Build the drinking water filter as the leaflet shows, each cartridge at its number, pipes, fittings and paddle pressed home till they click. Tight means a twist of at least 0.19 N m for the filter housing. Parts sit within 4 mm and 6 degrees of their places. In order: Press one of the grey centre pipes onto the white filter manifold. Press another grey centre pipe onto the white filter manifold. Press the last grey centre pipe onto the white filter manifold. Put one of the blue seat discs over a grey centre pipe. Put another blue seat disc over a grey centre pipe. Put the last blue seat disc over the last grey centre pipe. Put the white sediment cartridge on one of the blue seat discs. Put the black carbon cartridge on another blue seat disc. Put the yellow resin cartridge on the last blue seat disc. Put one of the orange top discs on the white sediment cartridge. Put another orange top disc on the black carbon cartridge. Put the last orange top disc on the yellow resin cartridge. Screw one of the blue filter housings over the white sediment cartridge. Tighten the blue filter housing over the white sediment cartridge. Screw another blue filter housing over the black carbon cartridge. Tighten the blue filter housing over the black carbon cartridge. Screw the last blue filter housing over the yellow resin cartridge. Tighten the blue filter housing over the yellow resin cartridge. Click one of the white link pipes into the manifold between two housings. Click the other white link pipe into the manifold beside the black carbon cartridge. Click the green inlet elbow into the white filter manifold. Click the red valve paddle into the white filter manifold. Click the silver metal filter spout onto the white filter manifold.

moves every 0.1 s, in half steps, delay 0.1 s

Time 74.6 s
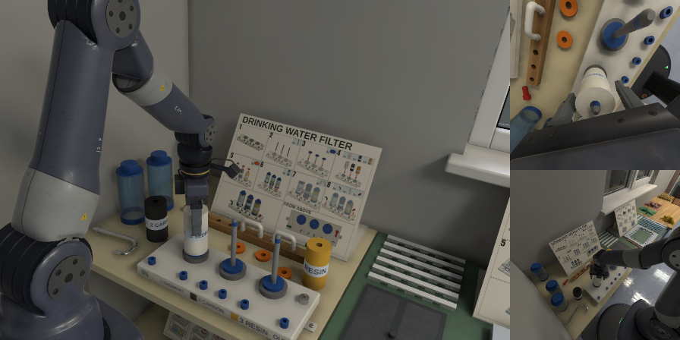C527 R472643454500600500518500402074e444522403

R500460500
R499434502
R492420507
R470432525
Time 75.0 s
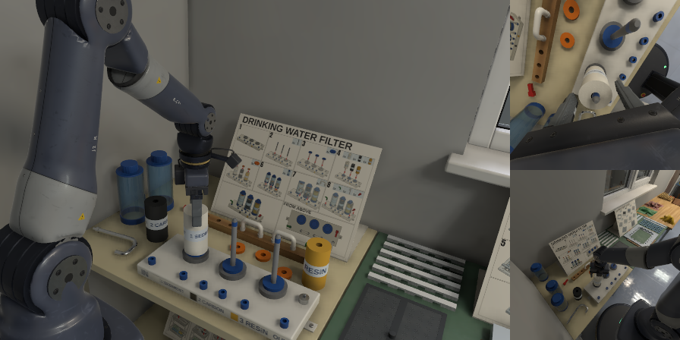C527 R472633454500600500518500402074e440519396

R447460548
R426484569
R412498581
R410514582
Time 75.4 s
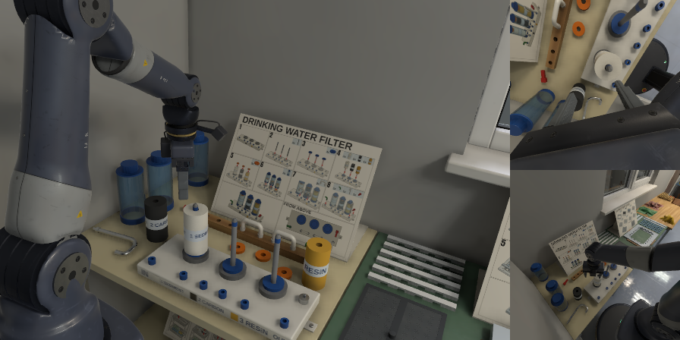C527 R459625466500600500518500402074e435520401

R421532572
R445560551
R471578528
R490568510
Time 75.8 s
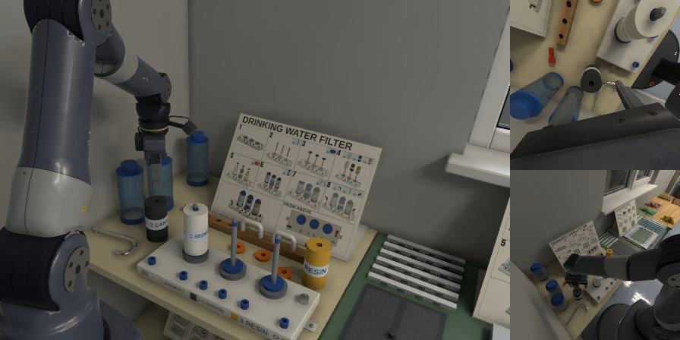C527 R444635480500600499518499402074e433526414

R497544500
R500520497
hold
R501500498
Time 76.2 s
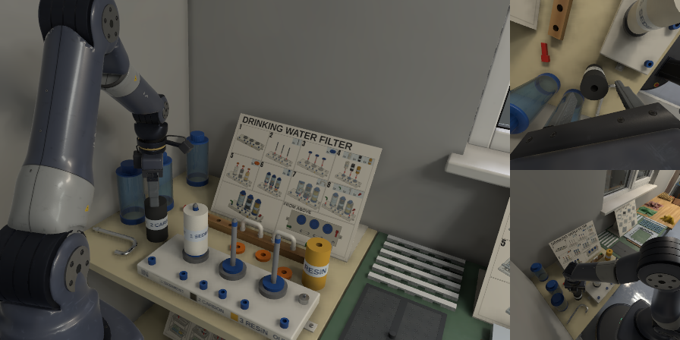C527 R443643481500600500518500402074e433528418

hold
R501500498
R500510500
R500524500
R500542500
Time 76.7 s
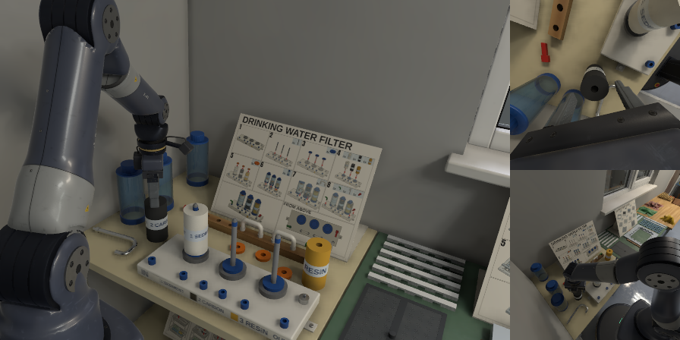C527 R443644481500600500518500402074e433529418

R500552500
R501546498
R501530498
R501514498
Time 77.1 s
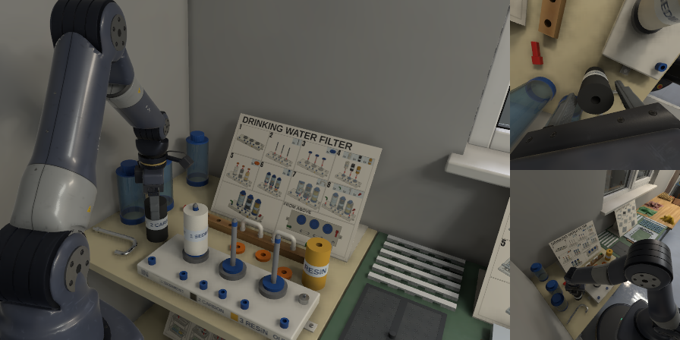C527 R443655481500600500518500402074e434533425

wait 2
R500498497500500500460
R500498497500500500460
R501498498500500500460
R501498498
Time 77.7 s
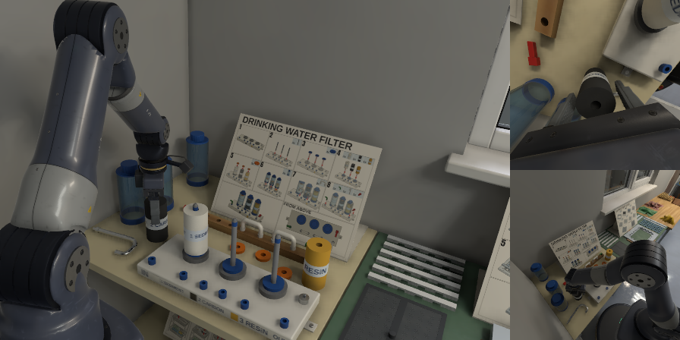C527 R443656481500600500518500402074e434534426

hold
R500498497501500498460
R501498498501500498460
R501498498500500500490
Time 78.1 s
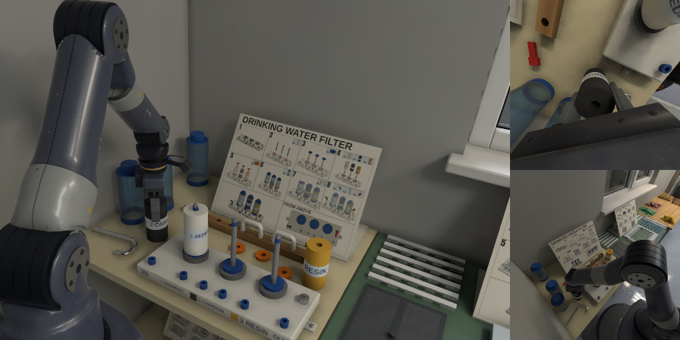C527 R443656481500600500518500402055e434534425

R501498498500500500490
R501498498500500500490
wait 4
R500484497
R500462497
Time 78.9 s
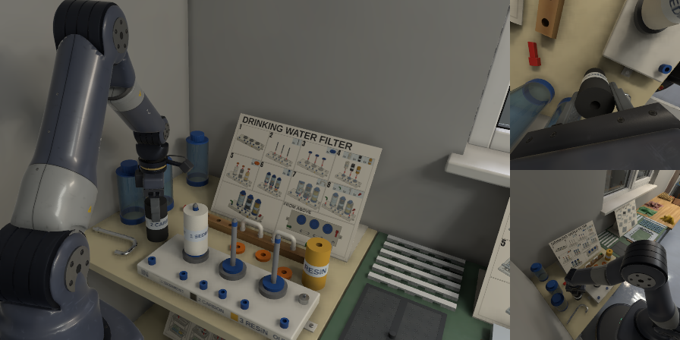C527 R443656481500600500518500402054e434533425

R501432498
R502406497
R515390487
R534386473
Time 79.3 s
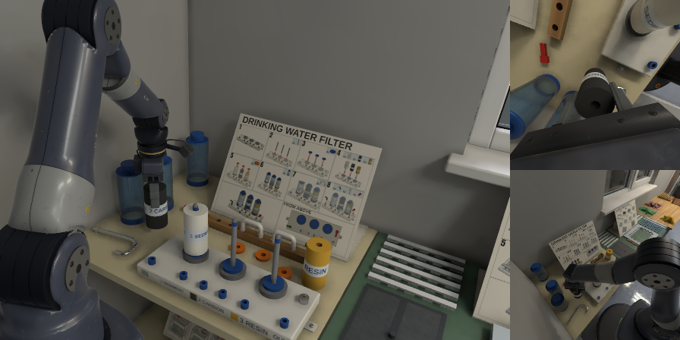C527 R443640481500600500518500402054e433526414

R555394456
R568404446
R576410438
R582418434
